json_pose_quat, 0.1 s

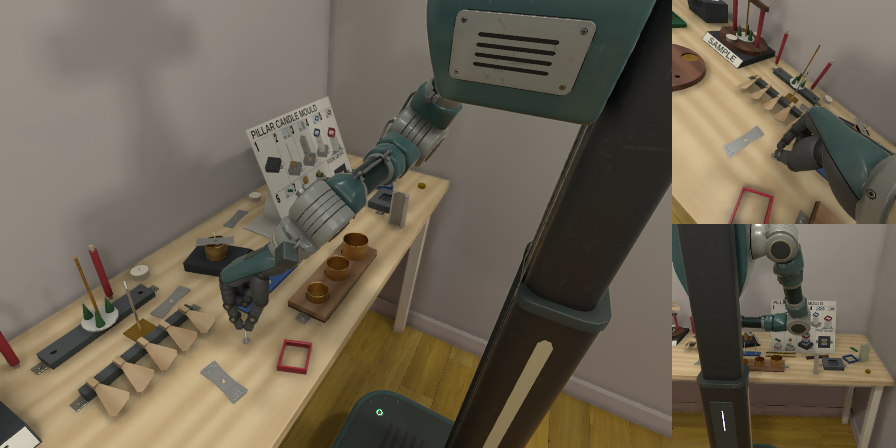R 305 174 64, -7 23 -97, 95 30 1, 0, tips 15 40 124, 16 54 125, 6 44 70, -10 41 62, -21 40 56. Base. Camera 0 478 530, 38 -75 -55, -87 -48 5
{"arm": {"position": [0.305, 0.174, 0.064], "rotation": [0.097, -0.586, -0.801, -0.074], "gripper": 0.000, "thumb": [0.015, 0.040, 0.124], "index": [0.016, 0.054, 0.125], "middle": [0.006, 0.044, 0.070], "ring": [-0.010, 0.041, 0.062], "little": [-0.021, 0.040, 0.056]}, "base": [0.000, 0.000, 0.000]}

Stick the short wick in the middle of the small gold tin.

{"arm": {"position": [0.296, 0.146, 0.068], "rotation": [0.100, -0.582, -0.803, -0.078], "thumb": [0.015, 0.043, 0.124], "index": [0.017, 0.050, 0.124], "little": [-0.021, 0.039, 0.056]}}
